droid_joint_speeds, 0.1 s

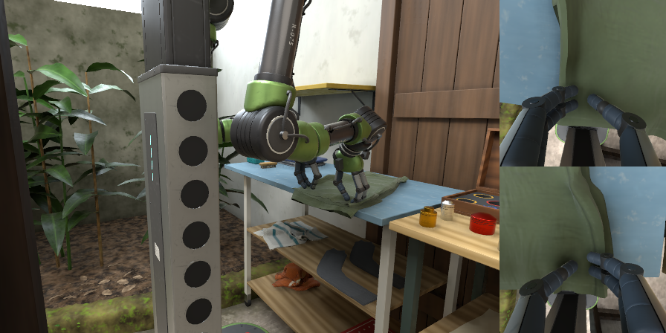R joints -7 -21 118 39 -84 89, 368 -115 822, 21 1 -98, 7 -100 0, 14, tips 0 -16 145, 12 15 147, -12 15 147. L joints -18 -20 118 34 -73 104, 371 76 821, 22 2 -98, 6 -100 0, 13, tips 0 16 145, 12 -15 147, -12 -13 146. Torso joints 654. Base. Camera -326 -722 1073, 49 86 -18, 87 -50 0

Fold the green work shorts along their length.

[0.00, 0.00, 0.00, 0.00, 0.00, 0.00, 0.85, 0.000, 0.000, 0.000, 0.000, 0.000, 0.000, 0.000, 0.000, 0.000, 0.00, 0.00, 0.00, 0.00, 0.00, 0.00, 0.83, 0.000, 0.000, 0.000, 0.000, 0.000, 0.000, 0.000, 0.000, 0.000, 0.000, 0.000, 0.000, 0.00]
